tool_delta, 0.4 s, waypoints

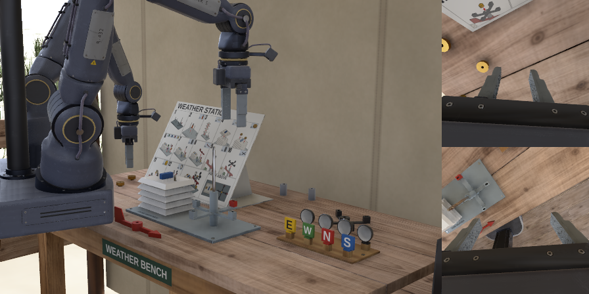R 30 218 1480, 0 100 0, 27 0 -96, 110. L -286 439 2008, 0 100 -1, 20 -1 -98, 44. Base. Camera 533, 0 19 98, 100 0 0

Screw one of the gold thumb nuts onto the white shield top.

R500500500 L476431517501501418500 B500500500
